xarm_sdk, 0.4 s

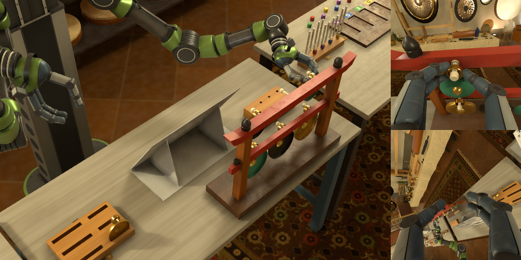R 669 -318 710, 58 34 -74, -45 -63 -64, 40, tips 0 -28 145, 12 28 147, -12 29 146. L 752 549 353, 98 3 -22, -1 -98 -17, 21, tips 0 19 145, 12 -19 146, -12 -19 147. Base. Camera 1518 -728 1587, -50 48 -72, 69 73 1
right.set_servo_cartesian([669.1, -318.3, 709.8, -139.1, -12.3, -45.9])
right.set_gripper_position(267)
right.move_thumb(0.0, -28.5, 145.3)
right.move_index(11.5, 27.9, 146.7)
right.move_middle(-11.5, 28.6, 146.2)
left.set_servo_cartesian([751.7, 548.9, 353.4, -141.4, -73.7, -38.0])
left.set_gripper_position(144)
left.move_thumb(0.0, 19.2, 144.8)
left.move_index(11.5, -19.1, 146.3)
left.move_middle(-11.5, -19.4, 146.5)
base.move(0.0, 0.0, 0.0)

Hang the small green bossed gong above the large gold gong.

right.set_servo_cartesian([669.3, -318.1, 709.8, -139.0, -12.3, -45.9])
right.set_gripper_position(268)
right.move_thumb(0.0, -28.7, 145.4)
right.move_index(11.5, 28.0, 146.7)
right.move_middle(-11.5, 28.9, 146.2)
left.set_servo_cartesian([751.7, 548.9, 352.5, -141.6, -73.7, -37.7])
left.set_gripper_position(164)
left.move_thumb(0.0, 21.5, 144.9)
left.move_index(11.5, -21.2, 146.3)
left.move_middle(-11.5, -21.4, 146.6)
base.move(-0.2, -0.2, 0.0)
